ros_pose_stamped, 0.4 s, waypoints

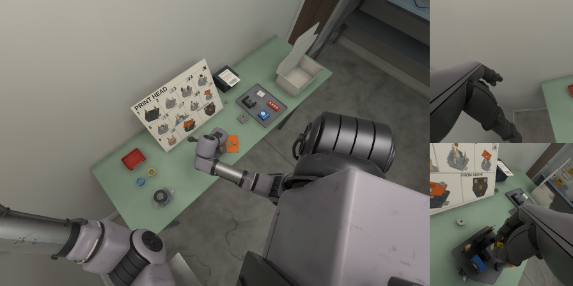R 317 -364 946, 1 1 -100, -7 -100 -1, 10, tips 15 34 124, 22 59 125, 5 60 125, -12 42 56, -28 40 51. L 607 141 1349, 0 0 -100, -100 0 0, 96, tips 15 12 123, 26 -105 124, 5 -106 125, -16 -106 122, -40 -102 103. Base. Head -66 68. Camera 183 -52 1764, 15 -34 -93, -92 -40 0
right_pose: {position: {x: 0.3174, y: -0.3642, z: 0.9458}, orientation: {x: -0.999, y: 0.034, z: -0.004, w: 0.006}}
right_gripper: {position: 0.0102}
right_thumb: {thumb_x: 0.0150, thumb_y: 0.0341, thumb_z: 0.1241}
right_index: {index_x: 0.0215, index_y: 0.0591, index_z: 0.1246}
right_middle: {middle_x: 0.0050, middle_y: 0.0596, middle_z: 0.1251}
right_ring: {ring_x: -0.0117, ring_y: 0.0424, ring_z: 0.0560}
right_little: {little_x: -0.0277, little_y: 0.0399, little_z: 0.0510}
left_pose: {position: {x: 0.6066, y: 0.1405, z: 1.3492}, orientation: {x: -0.707, y: 0.707, z: 0.000, w: 0.001}}
left_gripper: {position: 0.0960}
left_thumb: {thumb_x: 0.0150, thumb_y: 0.0120, thumb_z: 0.1231}
left_index: {index_x: 0.0259, index_y: -0.1054, index_z: 0.1244}
left_middle: {middle_x: 0.0050, middle_y: -0.1062, middle_z: 0.1253}
left_ring: {ring_x: -0.0161, ring_y: -0.1064, ring_z: 0.1217}
left_little: {little_x: -0.0397, little_y: -0.1020, little_z: 0.1032}
base: {forward: 0.0000, left: 0.0000, turn_left: 0.000}
head: {pan: -1.158, tilt: 1.185}

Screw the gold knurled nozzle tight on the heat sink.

right_pose: {position: {x: 0.3175, y: -0.3643, z: 0.9458}, orientation: {x: -0.962, y: 0.274, z: 0.000, w: 0.001}}
right_gripper: {position: 0.0000}
right_thumb: {thumb_x: 0.0167, thumb_y: 0.0508, thumb_z: 0.1181}
right_index: {index_x: 0.0206, index_y: 0.0519, index_z: 0.1221}
right_middle: {middle_x: 0.0050, middle_y: 0.0506, middle_z: 0.1214}
right_ring: {ring_x: -0.0116, ring_y: 0.0425, ring_z: 0.0559}
right_little: {little_x: -0.0275, little_y: 0.0400, little_z: 0.0509}
left_pose: {position: {x: 0.6065, y: 0.1403, z: 1.3491}, orientation: {x: -0.707, y: 0.707, z: 0.000, w: 0.000}}
base: {forward: -0.0001, left: -0.0001, turn_left: 0.000}
